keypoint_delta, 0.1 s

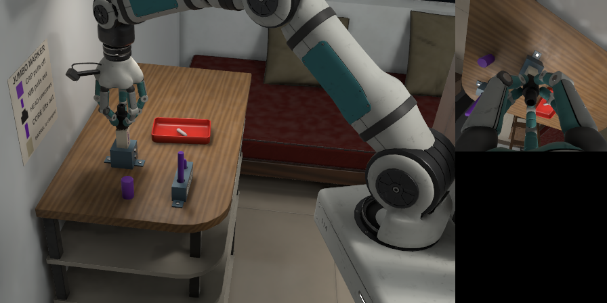R -209 681 1118, 0 100 -1, 54 0 84, 28, tips 0 -21 147, 21 -7 147, 13 18 147, -13 18 147, -22 -7 146. Camera 813, 3 57 82, 100 -5 0

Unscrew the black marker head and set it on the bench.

R500500500509500514491500487t500503498i498500499m499499499r501498499l501500499
